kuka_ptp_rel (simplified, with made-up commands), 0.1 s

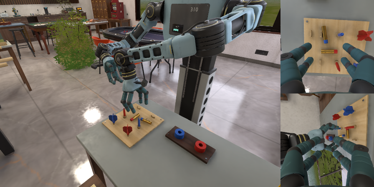R joints 5 44 -13 107 -76 60 -67, 462 -132 177, 25 90 -36, -9 -35 -93, 26, tips 19 -21 131, 19 21 131, -19 21 131, -19 -21 131. L joints 81 0 -103 69 81 -90 -106, 464 4 87, -1 28 -96, 100 5 0, 65, tips 19 41 131, 19 -41 131, -19 -41 131, -19 41 131. Torso joints 746. Base. Camera 828 403 487, -59 -61 -53, -71 70 -2

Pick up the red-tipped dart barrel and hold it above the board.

L: PTP_REL {A1 -0.57, A2 -0.07, A3 -0.33, A4 -0.54, A5 -0.38, A6 0.55, A7 -0.25}
L: GRIP(65.4)
